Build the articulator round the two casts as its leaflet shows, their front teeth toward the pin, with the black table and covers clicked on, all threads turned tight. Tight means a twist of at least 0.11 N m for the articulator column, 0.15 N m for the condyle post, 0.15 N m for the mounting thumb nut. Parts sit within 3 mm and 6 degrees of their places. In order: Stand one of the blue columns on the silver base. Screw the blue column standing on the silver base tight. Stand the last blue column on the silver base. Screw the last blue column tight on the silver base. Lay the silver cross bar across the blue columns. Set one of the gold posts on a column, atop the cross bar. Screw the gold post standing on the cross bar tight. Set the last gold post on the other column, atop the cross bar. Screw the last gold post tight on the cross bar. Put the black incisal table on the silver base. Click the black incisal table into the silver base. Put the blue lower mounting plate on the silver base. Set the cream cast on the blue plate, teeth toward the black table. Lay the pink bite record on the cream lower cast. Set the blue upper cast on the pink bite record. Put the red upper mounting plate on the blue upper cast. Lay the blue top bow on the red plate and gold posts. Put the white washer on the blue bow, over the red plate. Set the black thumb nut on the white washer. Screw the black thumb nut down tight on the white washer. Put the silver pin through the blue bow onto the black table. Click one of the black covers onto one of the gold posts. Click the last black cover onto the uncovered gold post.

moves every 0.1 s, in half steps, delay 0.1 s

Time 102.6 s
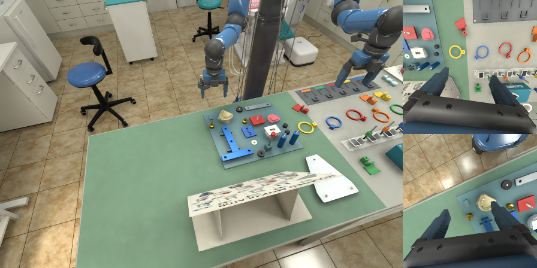C551 R506659435500600500600500505094e534609509 L637628410500600500600500505094e646593485

hold
B501496496
B505486487
B509473476
L488500496 B512460465
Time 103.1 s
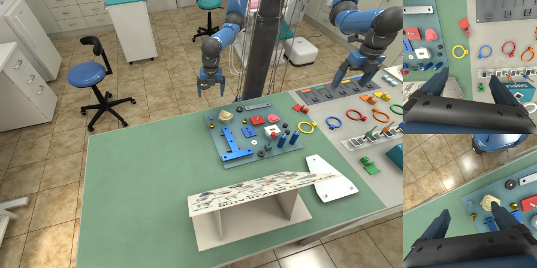C551 R500658436499600500600501502094e530609509 L631628408499600500600501502094e642593484

B514451456
B515445451
B516443449
B515446451
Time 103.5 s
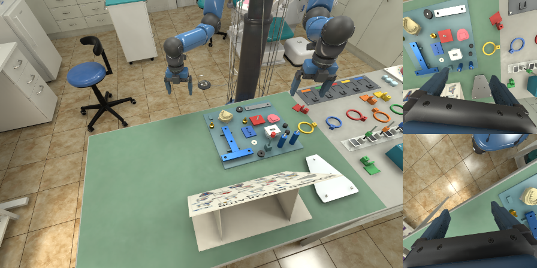C551 R453660445500600500599500486094e495609513 L577628396500600500599500486094e601593469

B513452456
B511461465
B508473475
B504487487
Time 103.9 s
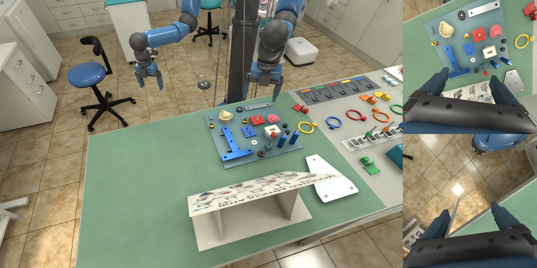C551 R423659457501600500597499475094e473609519 L541628394501600500597499476094e574593464

B502497495
B504500497
B508499495
B512498493
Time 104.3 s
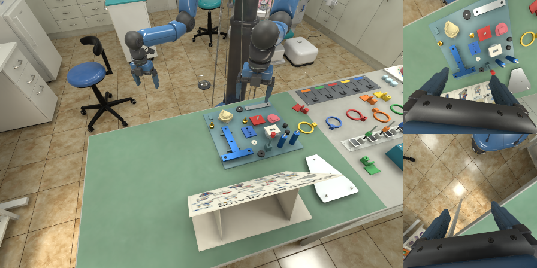C551 R422658458500600500597500474094e472609520 L540628394500600500597500474094e571593463

B516497490
B519495487
B522495485
B524495484
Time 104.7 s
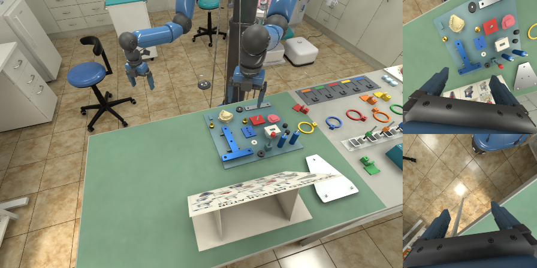C551 R415659455500600500596500471094e468609516 L530628387500600500596500471094e566593456

B526495482
B528495480
B531495479
B532494478
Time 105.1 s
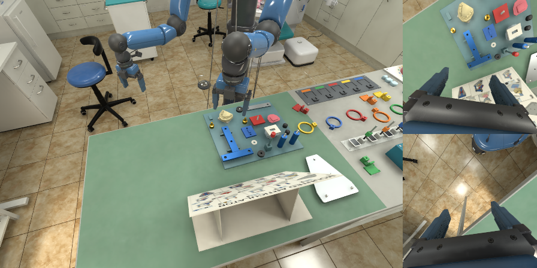C551 R403658452500600500593500464094e459609508 L514627376500600500594500465094e552593442

B533493478
B533493478
B533493477
B532493478
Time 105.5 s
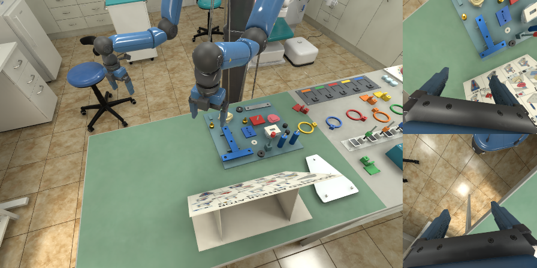C551 R391659449500600500591500459094e451609503 L496628366500600500591500459094e541593432

B531494479
B529494480
B527494481
B525495482
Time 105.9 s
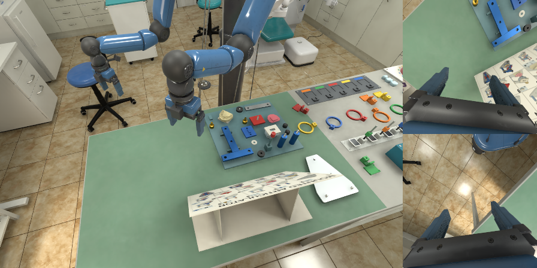C551 R377659447500600500588500452094e440609496 L476628357500600500588500452094e524593418

B523496484
B520496486
B517497489
B513498491
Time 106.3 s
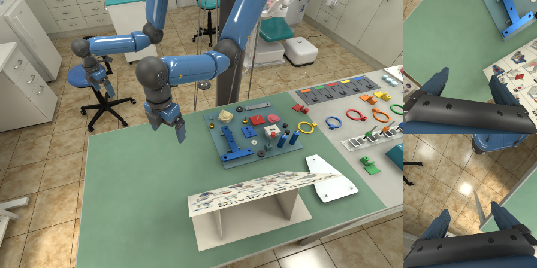C551 R368659446500600500586500449094e433609492 L464628352500600500586500449094e514593410

B509498493
B506499496
hold
hold
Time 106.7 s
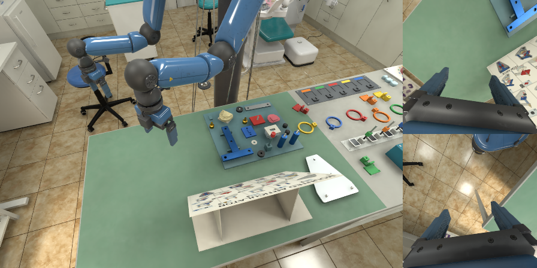C551 R366659446500600500585500447094e431609491 L460628351500600500585500447094e511593408

L504498499500500500460
L513498494498500501460
L526500482496500501460
L559500459490500502500
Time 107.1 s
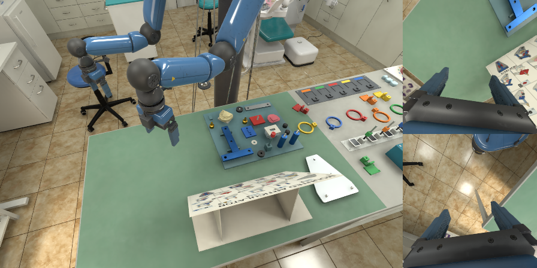C551 R366659446500600500585500447094e431609491 L462628350500600499585500447094e511593408

L590500437483500504460
L615500430482500505463
L625500435483500504500
L625498442483500504500
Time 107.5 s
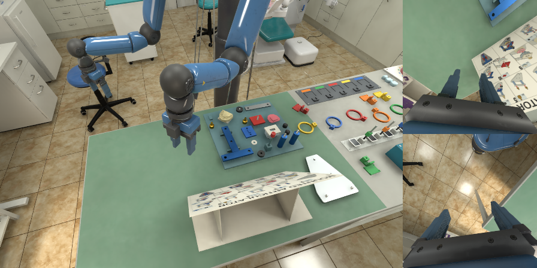C551 R366659446500600500585500447094e431609491 L483628337496599487585496448038e522598408

L622498452485500503500
L617500465488500504500
L614500475490500502500
L613498487493500500500
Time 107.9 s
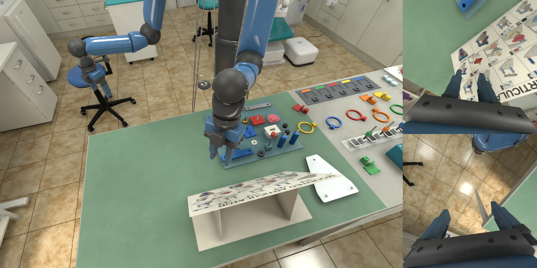C551 R366659446500600500585500447094e431609491 L513628327493597476585493448037e538604410

L613498497494500499500
L609500507496498501500
L606502519
L602500531502500499500
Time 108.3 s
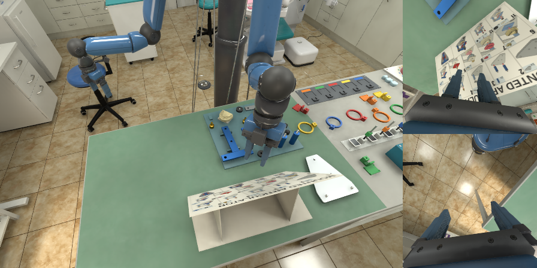C551 R366659446500600500585500447094e431609491 L538628328492596473586493449037e548607415

L602500541
L598500554505500497500
L595504563508500497500
L593522574510500498500
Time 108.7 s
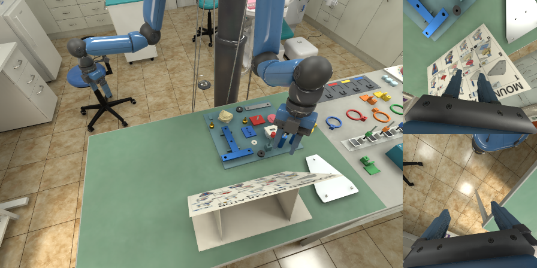C551 R366659446500600500585500447094e431609491 L560628340493597477585493448037e554610423

L593544584512500496500
L589564597514500495500
L586578606515500494500
L584586617517498493500
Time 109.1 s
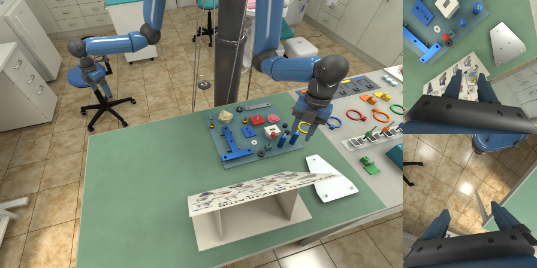C551 R366659446500600500585500447094e431609491 L580641361496599486585496447037e556614438

L577586622520498494500
L561584606518500495500
L541580581514500495500
L521558544508500494500
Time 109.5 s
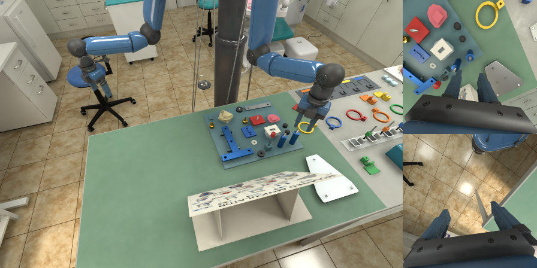C551 R366659446500600500585500447094e431609491 L593659384499600498585500448037e552615451

L507534514
L502516503502500499500
hold
hold
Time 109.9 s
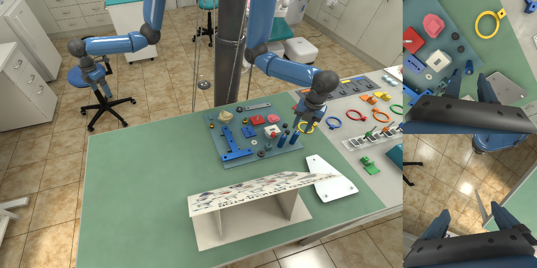C551 R366659446500600500585500447094e431609491 L594664386500600500585500448037e551615452

hold
L497526499
L496554498
L499562498
L500556500
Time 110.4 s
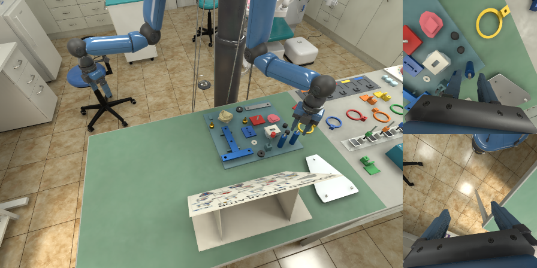C551 R366659446500600500585500447094e431609491 L594672386500600500585500448037e551615453

L500538500
L500516500
L500504500
hold
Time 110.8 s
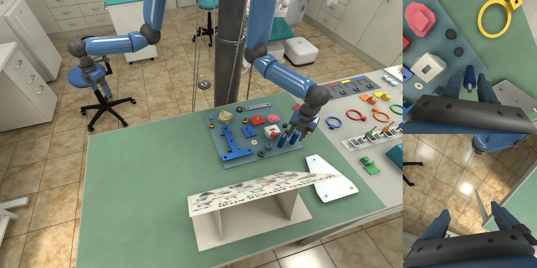C551 R366659446500600500585500447094e431609491 L594679386500600500585500448037e551615453

hold
L500500500500500500484
hold
hold
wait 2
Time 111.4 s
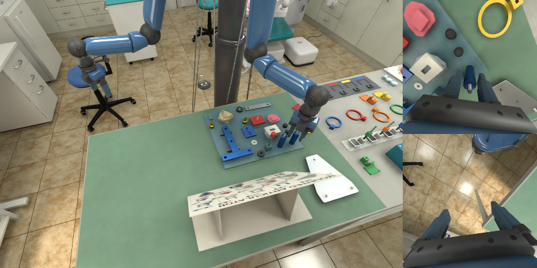C551 R366659446500600500585500447094e431609491 L594679386500600500585500448030e550615453

hold
L500498500
L500494500500500500496
L500488500
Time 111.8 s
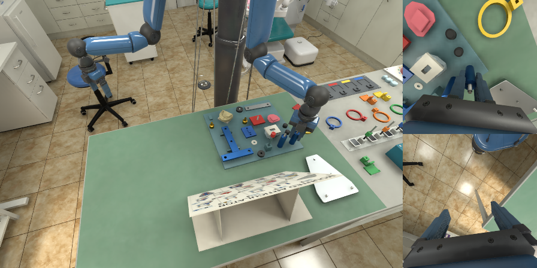C551 R366659446500600500585500447094e431609491 L594679386500600500585500448024e550615453

L500476500
L500468500
L501478502
L501492502
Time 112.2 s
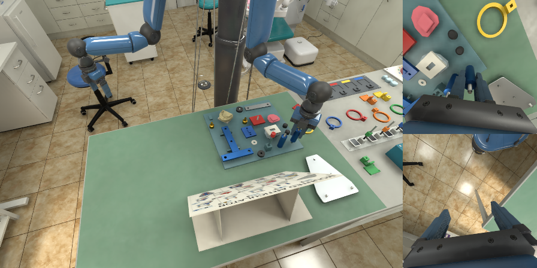C551 R366659446500600500585500447094e431609491 L594674386500600500585500448024e550615453

hold
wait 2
L502482489500494500500
L506464474500486500500
L513452442500466500500
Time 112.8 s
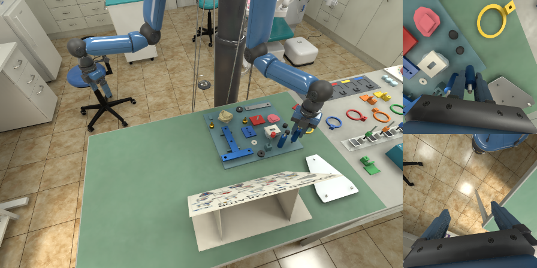C551 R366659446500600500585500447094e431609491 L594671384500600500587500451024e552615451

L519452409500446500500
L525468385500432500500
L527488374500426500500
L528498371500424500500
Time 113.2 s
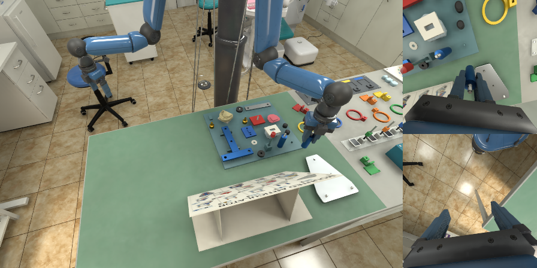C551 R366659446500600500585500447094e431609491 L599663363500600500600500492024e563611430

L527498374498424501500
L526496380497428499500
L523496386497432499500
L522498405497442499500
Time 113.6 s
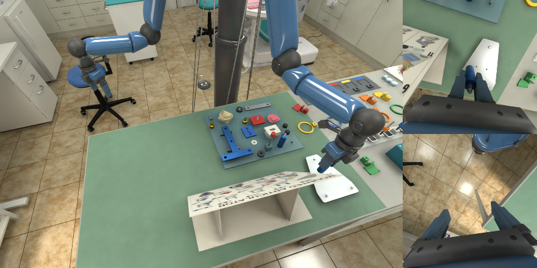C551 R366659446500600500585500447094e431609491 L604663338500600501591500541024e570602410

L516498425499454498500
L509504457499472498500
L504508485498490501500
L502508499498498501500
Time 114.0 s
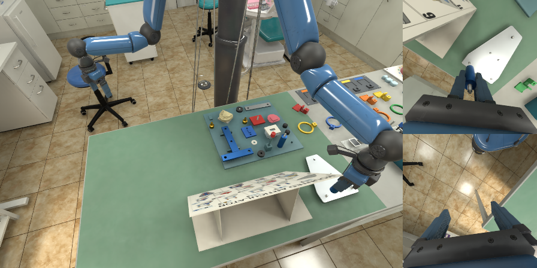C551 R366659446500600500585500447094e431609491 L608663322500600501572499570024e576588393

hold
hold
hold
hold
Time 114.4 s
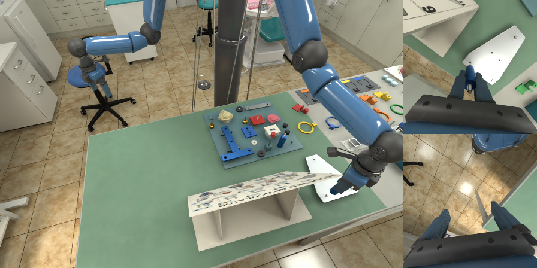C551 R366659446500600500585500447094e431609491 L608664321500600500571500571024e577587393

R500508500e500508500 L500508500e500508500
R500522500e500522500 L501522502e500522500
R500532500e500534500 L501532502e500536500
R500532500e500536500 L500532500e500536500
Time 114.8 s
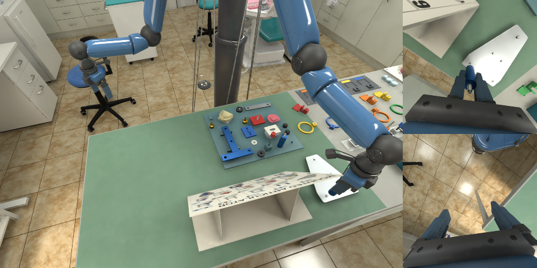C551 R366664446500600500585500447094e431613491 L608669322500600500571500571024e577591393

R500522500e500526500 L500522500e500526500
hold
hold
hold
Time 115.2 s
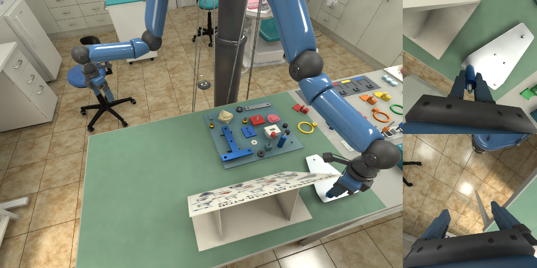C551 R366666446500600500585500447094e431617491 L608672321500600500571500570024e577595393

hold
hold
L495498503
L493500505
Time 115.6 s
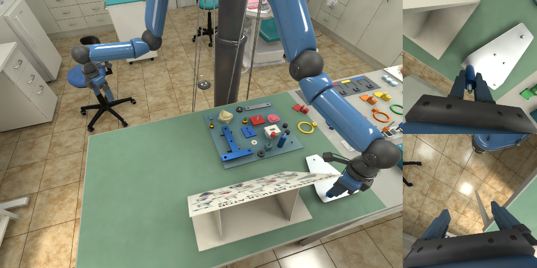C551 R366666446500600500585500447094e431616491 L608672322500600500571500570024e577595393

L496506505
L498510504
L499508503
L500504500
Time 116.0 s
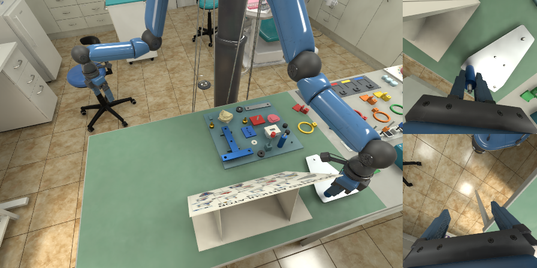C551 R366666446500600500585500447094e431617491 L607673323500600500571500570024e576596394

L502504499
L500506500
L500506500
L499508503
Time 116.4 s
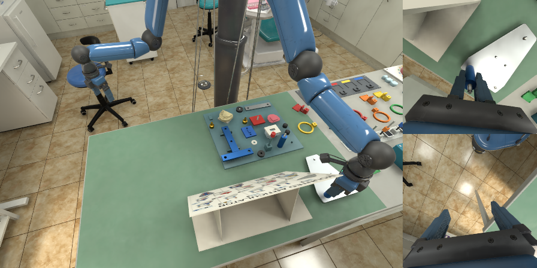C551 R366666446500600500585500447094e431617491 L607675322500600500571500570024e576595393

L501506502
L500506500
hold
L499500503
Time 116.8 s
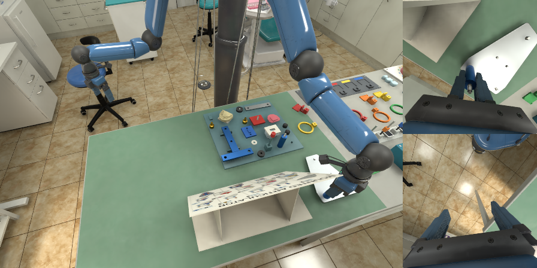C551 R366666446500600500585500447094e431616491 L607676322500600500571500570024e577594392

hold
hold
L498502501500546500500
L500502500500590500500
L500502500500604500500
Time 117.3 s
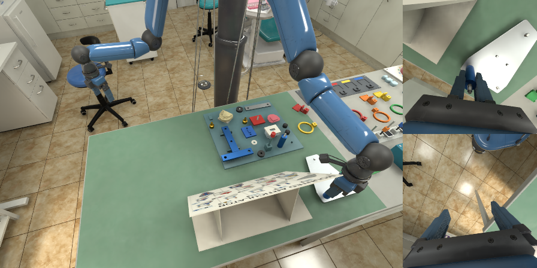C551 R366666446500600500585500447094e431616491 L607676322500600500586500552024e577594392

R500500500 L500502500500606500500
L499502498500606500500
L500502500500604500500
L500502500500606500500
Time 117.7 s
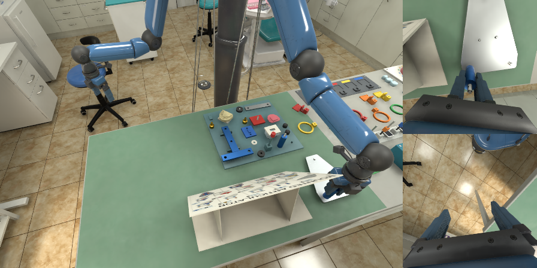C551 R366666446500600500585500447094e431617491 L607676322500600500596500473024e577594392

L500502500500606500500
L498502501500606500500
L498502501500604500500
L498502501500604500500
